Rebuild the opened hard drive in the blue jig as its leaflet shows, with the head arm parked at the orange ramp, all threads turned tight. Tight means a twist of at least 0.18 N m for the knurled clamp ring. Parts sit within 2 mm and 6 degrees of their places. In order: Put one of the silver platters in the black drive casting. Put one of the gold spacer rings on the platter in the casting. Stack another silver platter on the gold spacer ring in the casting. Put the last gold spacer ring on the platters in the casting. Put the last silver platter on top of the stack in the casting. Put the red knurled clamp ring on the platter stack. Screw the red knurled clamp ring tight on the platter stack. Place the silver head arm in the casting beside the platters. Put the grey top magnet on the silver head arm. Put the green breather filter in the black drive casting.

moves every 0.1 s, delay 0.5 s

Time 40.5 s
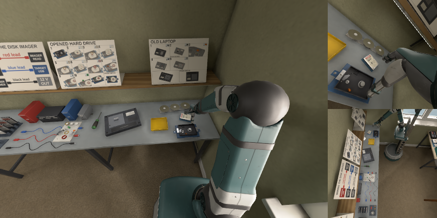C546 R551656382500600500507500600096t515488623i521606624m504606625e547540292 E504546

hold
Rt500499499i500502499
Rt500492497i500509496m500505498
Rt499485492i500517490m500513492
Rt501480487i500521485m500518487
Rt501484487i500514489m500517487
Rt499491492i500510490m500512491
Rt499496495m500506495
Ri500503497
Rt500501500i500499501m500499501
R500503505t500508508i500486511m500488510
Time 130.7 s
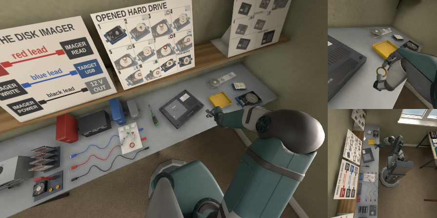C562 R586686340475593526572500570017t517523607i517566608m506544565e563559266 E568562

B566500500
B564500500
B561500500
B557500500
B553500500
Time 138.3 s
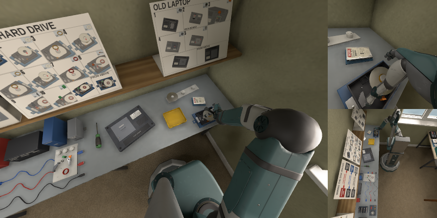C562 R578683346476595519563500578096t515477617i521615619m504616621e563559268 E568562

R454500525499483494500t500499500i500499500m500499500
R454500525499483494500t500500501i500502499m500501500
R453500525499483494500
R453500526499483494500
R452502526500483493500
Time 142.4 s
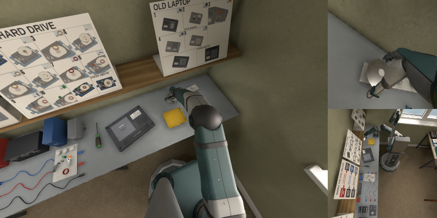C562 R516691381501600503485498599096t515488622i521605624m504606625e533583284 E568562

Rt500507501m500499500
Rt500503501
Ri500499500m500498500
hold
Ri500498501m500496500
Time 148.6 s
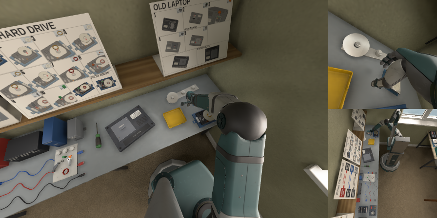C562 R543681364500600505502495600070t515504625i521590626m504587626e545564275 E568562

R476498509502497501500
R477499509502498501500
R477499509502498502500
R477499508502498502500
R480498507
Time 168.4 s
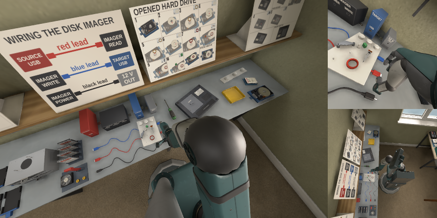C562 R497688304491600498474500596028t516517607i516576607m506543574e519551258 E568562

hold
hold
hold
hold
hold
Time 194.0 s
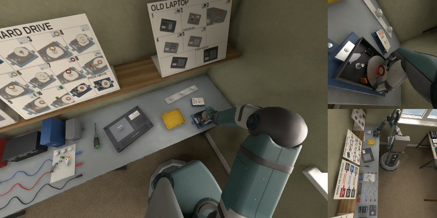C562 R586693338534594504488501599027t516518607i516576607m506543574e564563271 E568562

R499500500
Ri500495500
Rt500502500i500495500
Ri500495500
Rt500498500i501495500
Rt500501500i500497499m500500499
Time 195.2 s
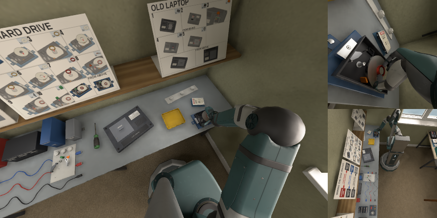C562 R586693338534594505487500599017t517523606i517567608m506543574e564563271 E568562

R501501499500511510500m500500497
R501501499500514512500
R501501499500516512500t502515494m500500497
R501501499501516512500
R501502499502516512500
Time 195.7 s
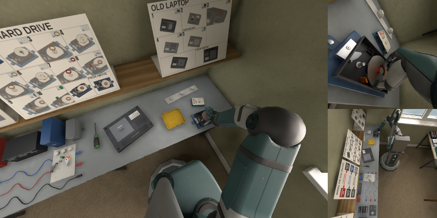C562 R586693338532595503490500600016t517525606i517568608m506543568e565563271 E568562

R500502499503516512500m500501498
R499502499503516511500
R499502499504516511500
R499502499504516511500
R499502499505516511500
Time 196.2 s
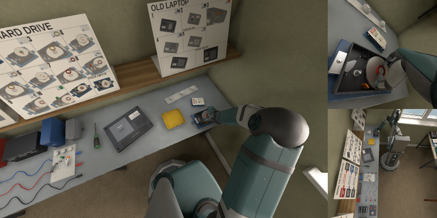C562 R586693338512599498517500599015t517525606i517568608m506543564e566563270 E568562

R499502499506516511500
R499503499506516510500
R499503499507515510500
R499503499508515510500
R499503499508515510500
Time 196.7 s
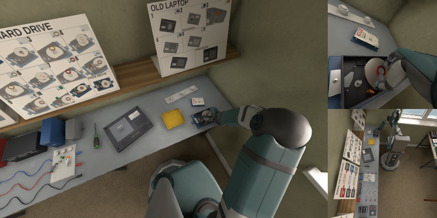C562 R585693338492600504544500590016t515525606i517568608m506544563e567563270 E568562

R498503499508513509500
R498503500506509506500
R498503500504505504500
hold
Rt506514495m500501500
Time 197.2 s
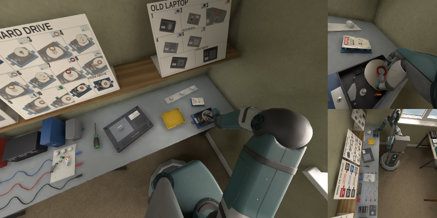C562 R585693338477595522568499574016t514526606i517568608m506544563e568564270 E568562

hold
hold
Rt503507498i501491497
Rt499500500i500499500m500499500
Rt499498500i500502500
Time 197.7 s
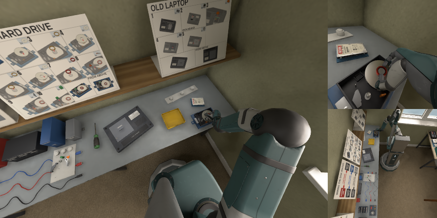C562 R585693338473591532576500565016t514526606i517569608m506544563e568564271 E568562

Rt499495501i500504500
R501502499t500492501i499508500m500499503
Rt501494500i499508499m500499506
R501500500500500500500i499504499m500499507
Rt502499500m500500506
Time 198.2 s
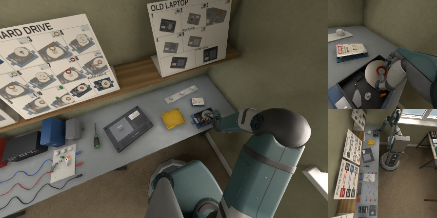C562 R585693338473591532576499565016t514526606i517569608m506545563e568564271 E568562

Ri500499500m500500505
Rm500500504
Ri500499500
hold
hold
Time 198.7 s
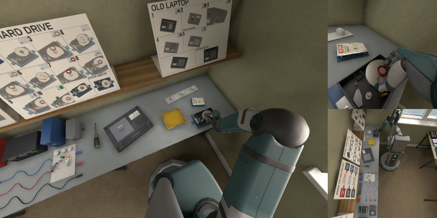C562 R585693338473591532576500565027t514518606i516578607m506543569e568565271 E568562

R500499500498498499500
R500499500496495497500
R499499501494491494500
R499500501492487492500
R500499501492485490500
R500499500492485490500
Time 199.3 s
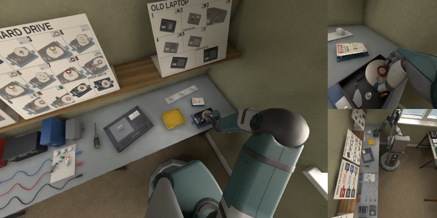C562 R585694338473591531576500565027t516518607i516577607m506543574e568565271 E568562

R500499500493485490500
R500499501494485490500
R499500501494484490500
R499500500495484490500
R499500500496484489500
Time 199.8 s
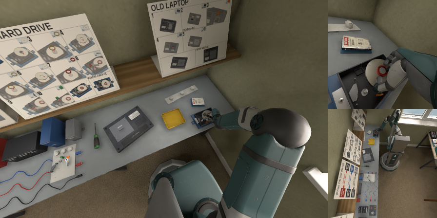C562 R585693338483598513559500581027t516518607i516577607m506543574e567563270 E568562

R499499500496484489500
R499500501497484489500
R500500500497484489500
R500500500498485489500
R499499500499485489500
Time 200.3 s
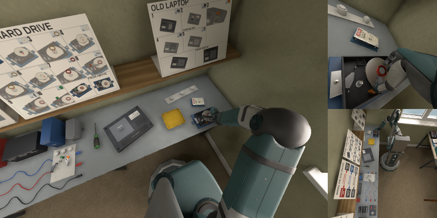C562 R585693337498600501536499593027t516518607i516577607m506543574e566563270 E568562

R499500500500485488500
R499500500500486488500
R500500500500489491500
R500500500500493494500
R499500500500496497500
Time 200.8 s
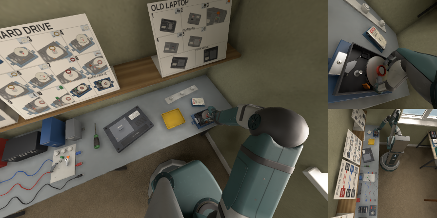C562 R586693338519598499507500600027t516518607i516577607m506543574e565563271 E568562

hold
R500500499
hold
hold
hold
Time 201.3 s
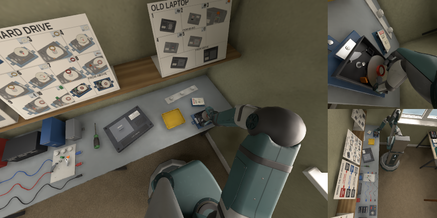C562 R587693338534594504487500599027t516518607i516577607m506543574e564563271 E568562

hold
R501500501
hold
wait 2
Rt501505500i500495500
hold
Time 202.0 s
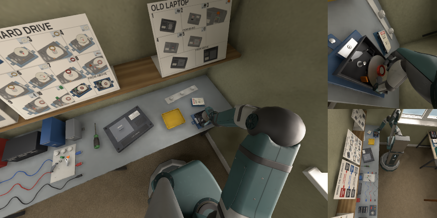C562 R587693338535594504487500599027t516518607i516577607m506543574e564563271 E568562

Ri501495500
Ri501495500
Ri500495500
Rt500498500i500495500
Rt500499500i500499500
R500500499t500505498i501495498m500500498
Rt501510497i502491496m500500497
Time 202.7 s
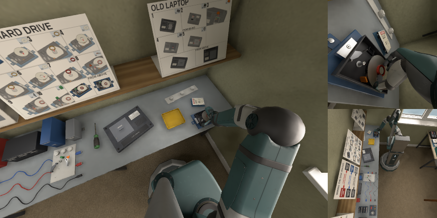C562 R587693338535594504487500599020t516522607i517571607m506543574e564563271 E568562

Rt501513496i502487494m500500497
Rt501513496i502487494m500500497
Rm500500497
R500500499500501501500m500500497
R501500500500504503500i503486493m500500497
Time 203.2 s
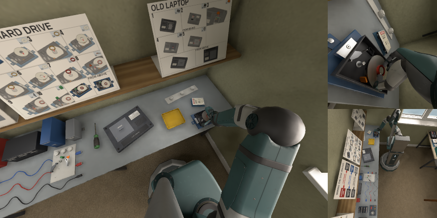C562 R587693338535594504487500599016t517524606i517567607m506543572e564563271 E568562

R501501500500508506500m500500497
R501501500500511509500
R501501499500514511500m500500497
R500501499501516512500
R500501499502516512500
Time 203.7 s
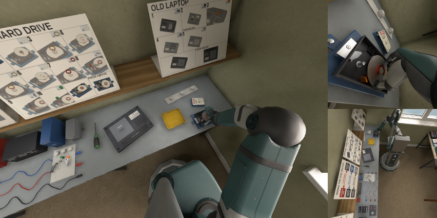C562 R587693338533594503489501599015t517525606i517568608m507543567e565563271 E568562

R500501499502516512500m500501499
R500502499502516512500
R500502499503516511500
R499502499504516511500
R499502499505516511500t504513494m500501500
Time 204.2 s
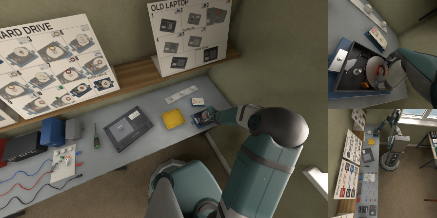C562 R586693338514599498514500599015t516525607i518568608m507543564e565563270 E568562

R499502499505516511500
R499502499505516511500
R499502500506516510500
R499502500507515510500
R499502500508515510500
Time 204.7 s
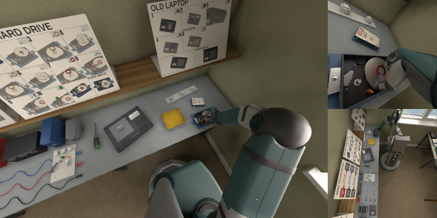C562 R585693338492600505545499590016t515525607i518568608m506545563e566563270 E568562

R498502500509515510500
R498502500508512508500
R499502501506509506500
R499502501504505504500
hold
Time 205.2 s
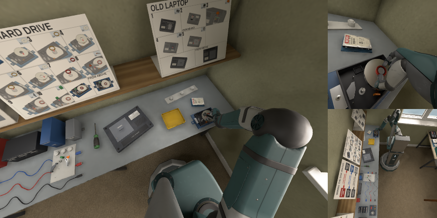C562 R585693338478596519566500575016t515525606i518568607m506545563e567563270 E568562

hold
Rt504509497i501488495
Rt501503499i500496499
Rt500499500i500501500
R499502501500500500500t500496500i501503500
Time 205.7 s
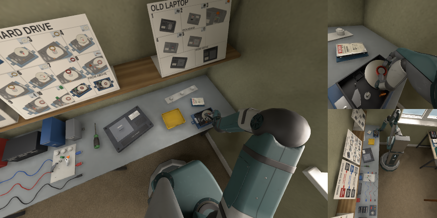C562 R585693338473591532576500565016t514526606i518569608m506545563e568564271 E568562

Rt499494501i500505500
Rt500493500i499508500m500499505
Rt501495500i499505500m500500506
Rt502497500m500500506
Rm500500506
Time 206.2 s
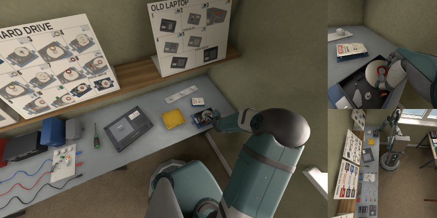C562 R585693338473591532576500565018t514524606i518570607m506545563e568565271 E568562

Rm500499505
hold
Ri499500500
Rm500500501
hold
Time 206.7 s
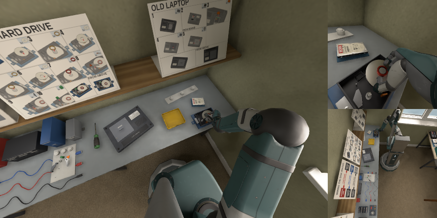C562 R585693338473591532576500565028t516517606i517577607m506544571e568565271 E568562

R500500500498498499500
R500500500496495497500
R500499501494491494500
R500499501492487492500
R500499501491485490500
R500499500492485490500
R500499501493485490500
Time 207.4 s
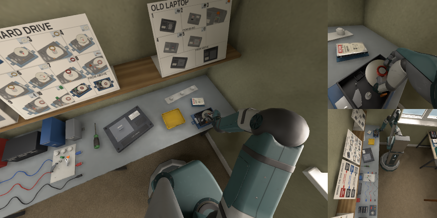C562 R585694338474592530575500567028t516517606i516577607m506544574e568564271 E568562

R499500501494485490500
R499500500494484490500
R499499500495484490500
R499499501496484490500
R500500501496484489500
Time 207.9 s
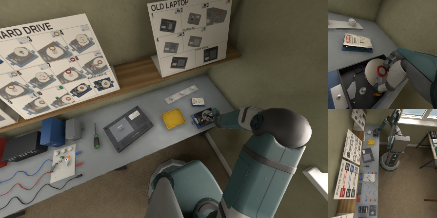C562 R585693338484598511557500582028t516517606i516577607m506544574e567563270 E568562

R500500500497484489500
R499500500498484489500
R499500500498484489500
R499500500499485489500
R499500499500485488500
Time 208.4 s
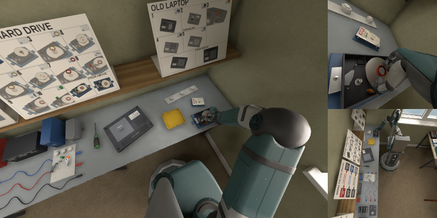C562 R586693338502600500530500595028t516517606i516577607m506544574e566563270 E568562

R500500500500486488500
R500500500500489491500
R499500500500493494500
R499499500500496497500
hold
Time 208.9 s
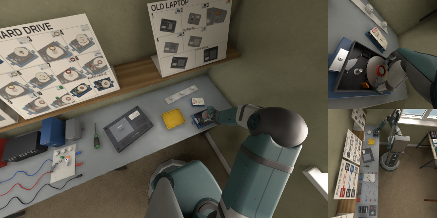C562 R586693338523597500502500600028t516517606i516577607m506544574e565563271 E568562

hold
hold
Rt501505500i501495500
hold
Ri501495500
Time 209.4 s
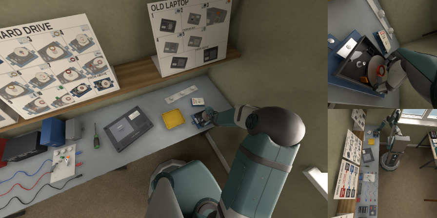C562 R586693338535594504487500599028t516517606i516577607m506544574e564563271 E568562

Rt500502500i500495500
Ri500495500
Ri500495500
Rt500499500i500499500
Rt501503499i501497499m500500499
Rt501509497i502491496m500500497
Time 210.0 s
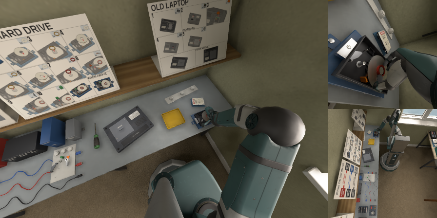C562 R586693338535594504487500599020t517522606i517570607m506544574e564563271 E568562

R501501499t501514495i502486493
Ri502486493m500500497
Rt501515495i503484493m500500497
R501500499500501501500m500500497
R501501500500504503500m500500497
R501501500500508506500m500500497
R501501500500512510500
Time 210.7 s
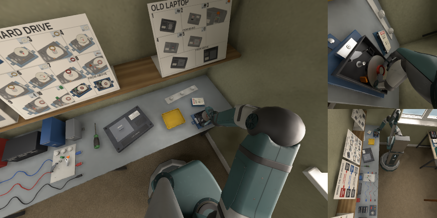C562 R587693338535594504487500599016t517525606i517567607m506544571e565563271 E568562

R501501500500514512500m500500497
R501501500501515512500
R501501499501516512500
R501501499502516512500t503515494m500501498
R501501499503516512500
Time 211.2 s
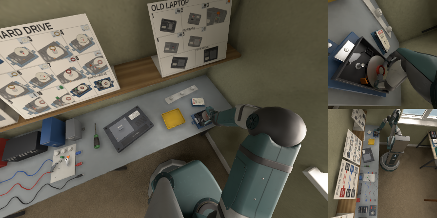C562 R586693338527596501497500600016t516525606i517568608m507544566e565563271 E568562

R501502499503516511500
R500502499504516511500
R500502499504517511500
R500502499505516511500
R500502499506516510500
